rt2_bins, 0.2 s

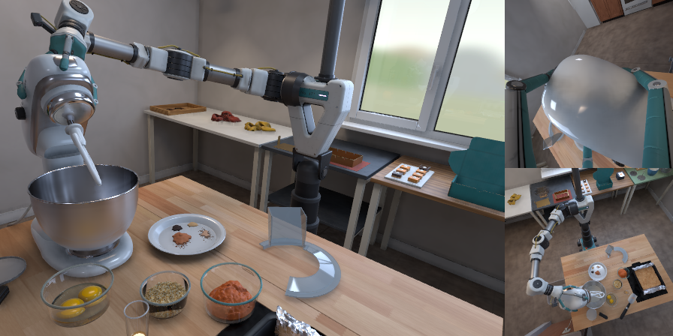R 827 -209 376, 46 69 -56, -4 -62 -79, 132, tips 0 -72 200, 64 33 199, -65 33 200. Base. Camera 1115 559 493, -74 -57 -34, -63 77 8

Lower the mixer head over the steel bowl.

0 128 135 124 115 130 128 85 127 128 128 127 129 128 128 128 128 128 128 128
